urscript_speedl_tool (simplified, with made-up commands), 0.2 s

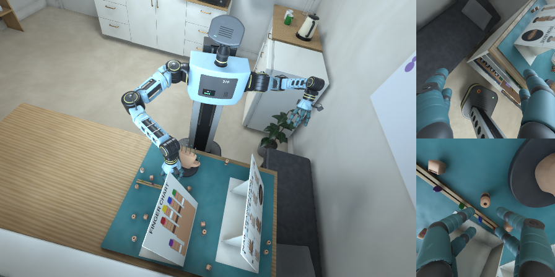R -29 965 476, 9 99 -14, 85 0 53, 32, tips 19 -24 131, 19 24 131, -19 24 131, -19 -24 131. L 628 800 779, -13 85 -51, -81 -38 -43, 112, tips 19 66 131, 19 -66 131, -19 -66 131, -19 66 131. Base. Camera 1051, 12 79 60, 99 -15 0

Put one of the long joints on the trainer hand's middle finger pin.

right: speedl(in_tool([0.011, -0.002, 0.089, 0.00, 0.00, 0.00]), a=5)
right: rq_move(182)
right: set_thumb([0.000, 0.000, 0.000])
right: set_index([0.000, 0.000, 0.000])
right: set_middle([0.000, 0.000, 0.000])
right: set_ring([0.000, 0.000, 0.000])
left: speedl(in_tool([0.000, 0.000, 0.000, 0.00, 0.00, 0.00]), a=5)
left: rq_move(0)
left: set_thumb([0.000, 0.000, 0.000])
left: set_index([0.000, 0.000, 0.000])
left: set_middle([0.000, 0.000, 0.000])
left: set_ring([0.000, 0.000, 0.000])
set_base([0.000, 0.000, 0.00])
